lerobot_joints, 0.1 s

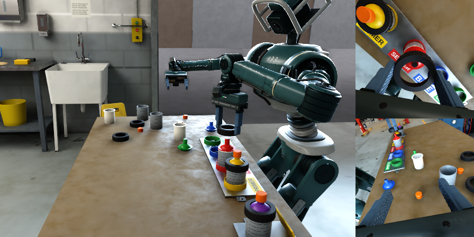R joints 61 73 -63 74 -28 89 -94, 447 -345 166, -1 94 -34, 100 1 1, 82. L joints 84 71 -71 132 -82 102 97, 329 270 153, 0 0 -100, 59 -81 0, 68. Torso joints 388. Base. Camera 577 1262 490, -8 -95 -29, -100 8 1
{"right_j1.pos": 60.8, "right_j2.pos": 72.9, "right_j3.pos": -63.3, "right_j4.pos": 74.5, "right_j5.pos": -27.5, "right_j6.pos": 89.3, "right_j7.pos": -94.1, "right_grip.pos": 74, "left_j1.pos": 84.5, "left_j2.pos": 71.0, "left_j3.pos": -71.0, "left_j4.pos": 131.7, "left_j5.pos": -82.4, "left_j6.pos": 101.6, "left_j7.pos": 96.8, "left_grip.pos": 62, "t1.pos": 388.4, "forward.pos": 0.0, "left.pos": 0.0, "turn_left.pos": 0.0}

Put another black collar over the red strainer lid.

{"right_j1.pos": 59.6, "right_j2.pos": 73.4, "right_j3.pos": -63.3, "right_j4.pos": 78.9, "right_j5.pos": -27.4, "right_j6.pos": 85.9, "right_j7.pos": -93.4, "right_grip.pos": 74, "left_j1.pos": 84.5, "left_j2.pos": 71.1, "left_j3.pos": -71.0, "left_j4.pos": 131.6, "left_j5.pos": -82.4, "left_j6.pos": 101.6, "left_j7.pos": 96.8, "left_grip.pos": 53, "t1.pos": 388.4, "forward.pos": 0.0, "left.pos": 0.0, "turn_left.pos": 0.0}
